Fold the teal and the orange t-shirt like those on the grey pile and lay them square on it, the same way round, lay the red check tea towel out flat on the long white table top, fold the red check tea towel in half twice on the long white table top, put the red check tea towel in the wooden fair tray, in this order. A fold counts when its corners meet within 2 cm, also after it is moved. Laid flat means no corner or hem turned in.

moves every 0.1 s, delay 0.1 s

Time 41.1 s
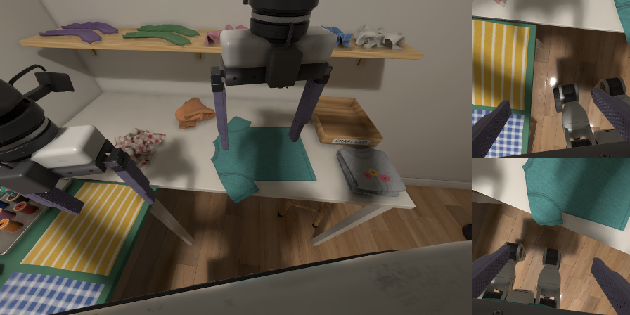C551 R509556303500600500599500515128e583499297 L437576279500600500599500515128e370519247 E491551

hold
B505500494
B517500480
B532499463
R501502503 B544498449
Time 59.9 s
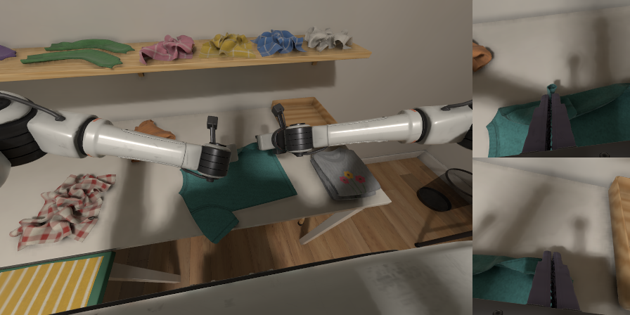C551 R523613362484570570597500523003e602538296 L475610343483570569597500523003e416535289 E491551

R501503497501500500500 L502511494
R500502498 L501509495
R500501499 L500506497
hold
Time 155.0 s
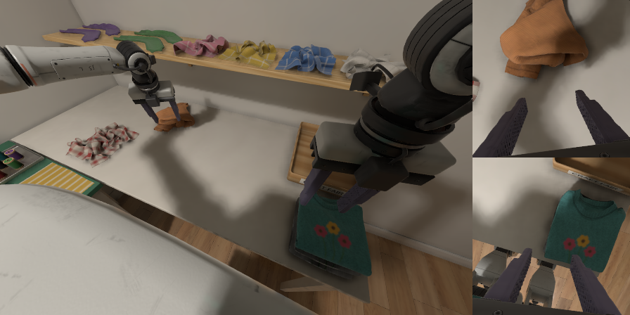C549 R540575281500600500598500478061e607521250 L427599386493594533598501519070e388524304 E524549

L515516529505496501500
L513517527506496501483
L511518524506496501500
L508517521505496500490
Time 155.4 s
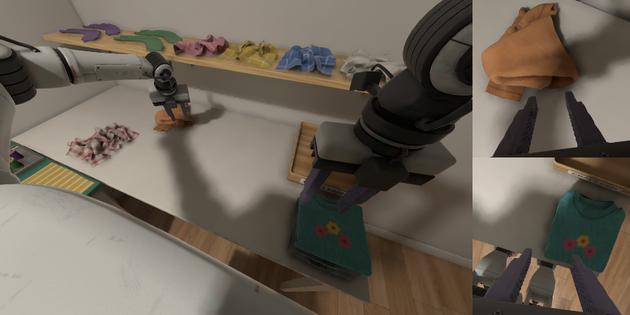C549 R540575281500600500598500478061e606521250 L434607399489591539597501525037e400525313 E524549

L505517518505497500500
L503517515504498501500
L501517512
L500515510
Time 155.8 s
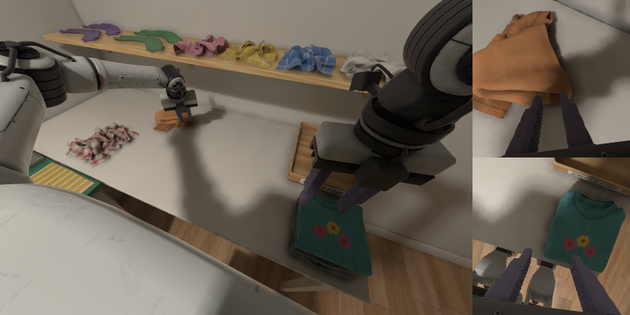C549 R540575281500600500598500478061e607521250 L437614407486589544595500530027e408529318 E524549

L498514508
L496513506
L496512505
L497509503
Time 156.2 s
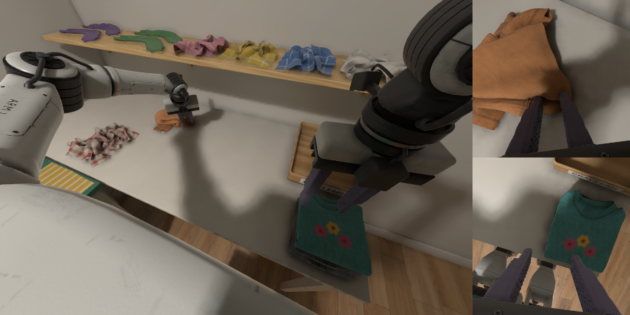C549 R540575281500600500598500478061e607522250 L436621411486588544595500530027e412533320 E524549

L498505501
hold
L499504500500499500500
hold
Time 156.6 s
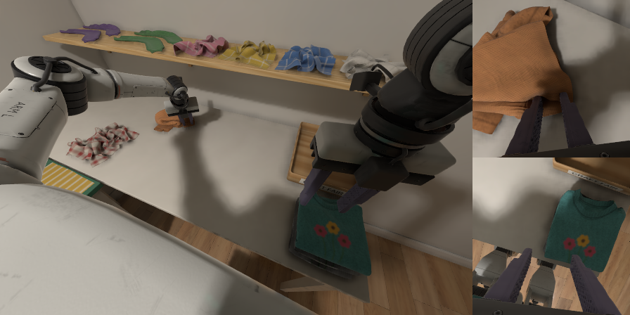C549 R540575281500600500598500478061e606522250 L435622412486588545596500530027e412534320 E524549

hold
L499504497
L499504494499500500500
L500503491498500500500e498495499
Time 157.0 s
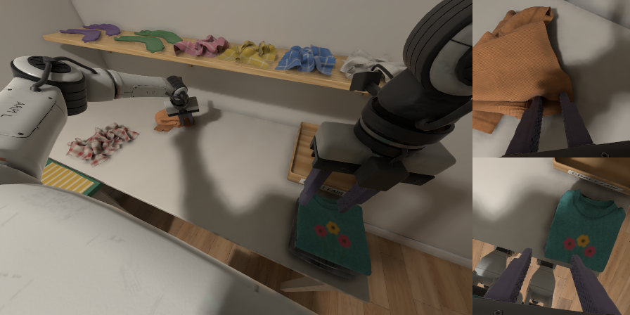C549 R540575281500600500598500478061e606522250 L436622411486588545595499530027e412534320 E524549

L501503488497500500500
L502503487497500500500
L501503487497500500500
L501503487e493503498
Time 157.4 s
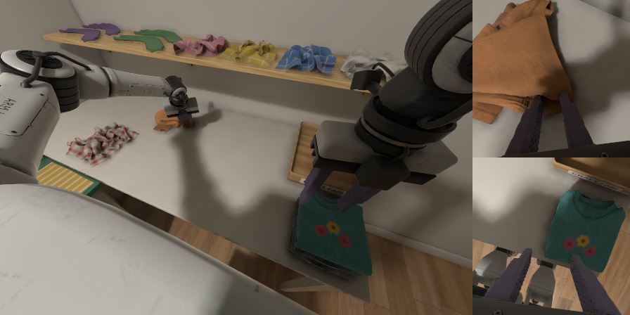C549 R540574281500600500598500478061e606521250 L436622408487589544595499530027e410531319 E524549

L501503487498500500500e490505496
L501503489497500500500
L500503491
hold
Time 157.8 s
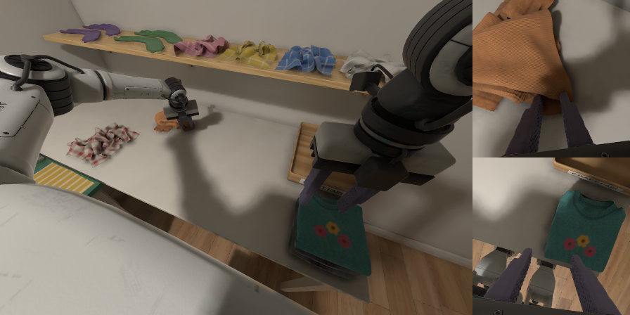C549 R540575281500600500598500478061e607522250 L437623403487590541595500530027e407533318 E524549

L500503497
hold
hold
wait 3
L499503498500501498500
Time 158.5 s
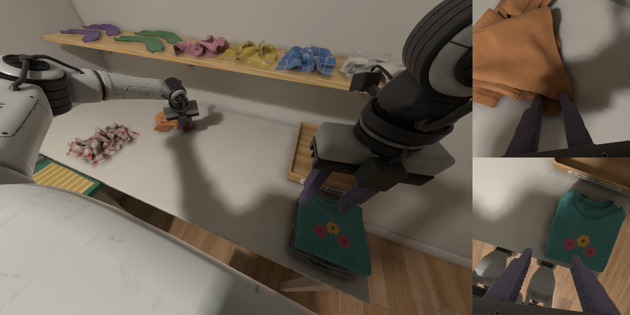C549 R540575281500600500598500478061e607522250 L437623402487590541595500530027e406533318 E524549

L499502498501503495500
L499501497501504493500
L499500496501504493500
L499500496502504492500
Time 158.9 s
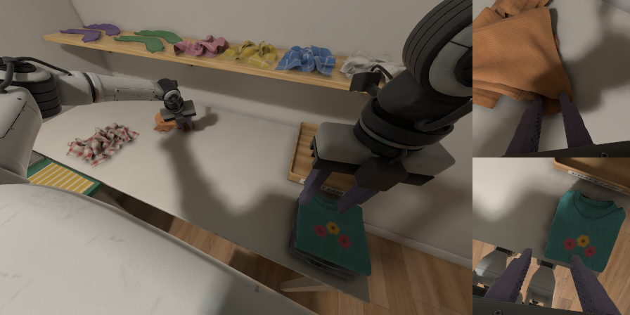C549 R540575281500600500598500478061e607522250 L437623402496590543596492526027e402533315 E524549

L499499496503504491500
L498499495503504490500
L497500494502504491500
L497501493500503494500
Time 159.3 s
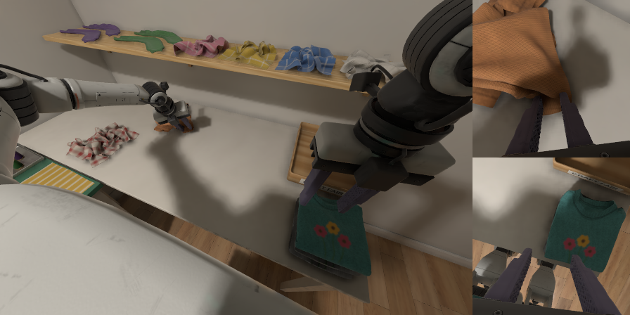C549 R540575281500600500598500478061e607522250 L436622400510588547596478520027e393534310 E524549

L496502491498501497500
L494502487497500499500
L492502484497500500500
L491502483497500500500
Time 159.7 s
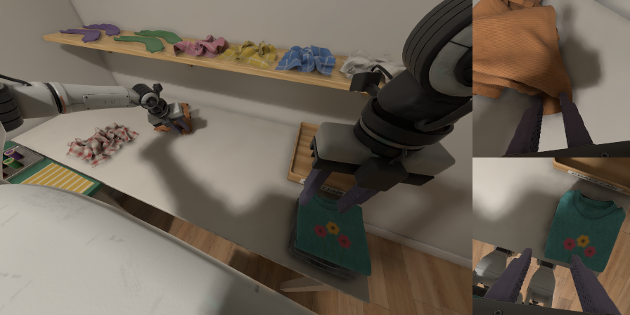C549 R540575281500600500598500478061e606522250 L434622395515588545595474519027e388535306 E524549

L490502483497500499500
L490502483497500499500
L491502483497500500500
L492502485497500501500
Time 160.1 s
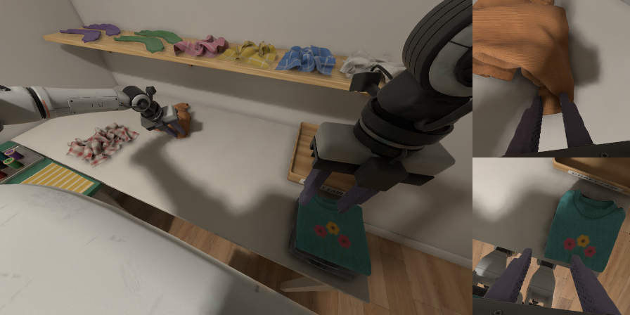C549 R540575281500600500598500478061e607522250 L430622388516589542595474519027e383535301 E524549

L493502487496499502500
L495503489494498504500
L495503491493497507500
L496503492493497509500
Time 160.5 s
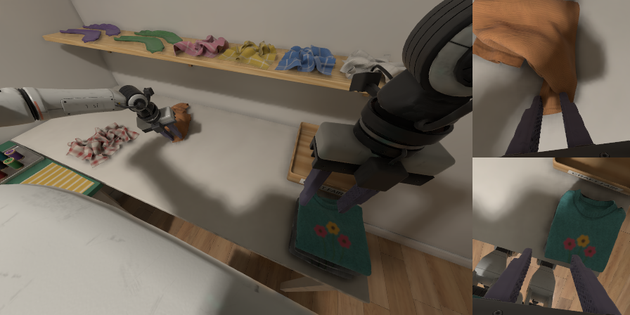C549 R540575281500600500598500478061e607522250 L428622383512592537595479522027e381535299 E524549

L497503493493497509500
L497503494493497507500
L497503495494497506500
L498503495495498506500
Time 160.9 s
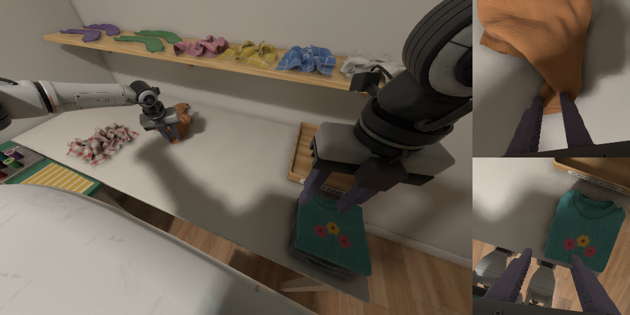C549 R540575281500600500598500478061e606522250 L427623380499596528596493528027e386533304 E524549

L498503496496498505500
L499503497498499503500
hold
L499503499499500501500
